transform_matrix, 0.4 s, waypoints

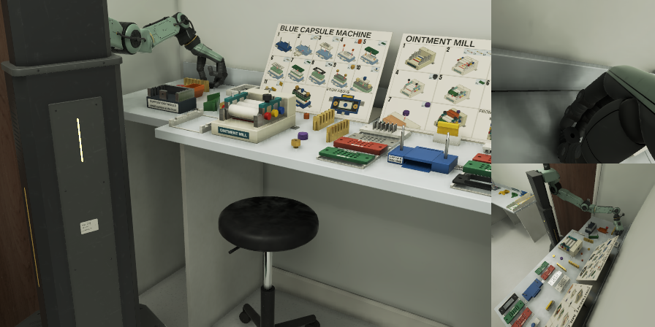R 418 -741 23, 0 0 -100, -39 -92 0, 16, tips 19 37 148, 31 71 150, 8 74 150, -14 48 77. Base. Camera -1527 449 533, 77 -53 -35, -57 -82 -1
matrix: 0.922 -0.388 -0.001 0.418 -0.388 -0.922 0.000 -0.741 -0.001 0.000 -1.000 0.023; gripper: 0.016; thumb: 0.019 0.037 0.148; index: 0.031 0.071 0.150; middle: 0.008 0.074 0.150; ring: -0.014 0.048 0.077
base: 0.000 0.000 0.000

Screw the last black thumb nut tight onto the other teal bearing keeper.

matrix: 0.922 -0.388 0.000 0.418 -0.388 -0.922 -0.002 -0.741 0.000 0.002 -1.000 0.023; gripper: 0.001; thumb: 0.021 0.053 0.144; index: 0.029 0.063 0.147; middle: 0.008 0.067 0.147; ring: -0.014 0.049 0.072
